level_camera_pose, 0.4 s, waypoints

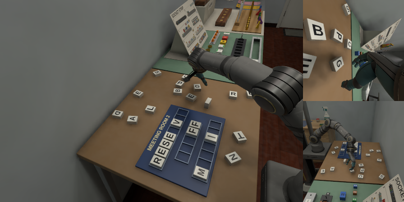R 214 497 717, 47 88 5, -15 2 99, 55, tips 13 5 104, 18 73 105, 4 73 105. Base. Camera 556, -4 65 76, 100 6 0
R553624429547588505485502599055t500500500i500500500m500500500 B500500500

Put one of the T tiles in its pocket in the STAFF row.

R554625405560573468546501589055
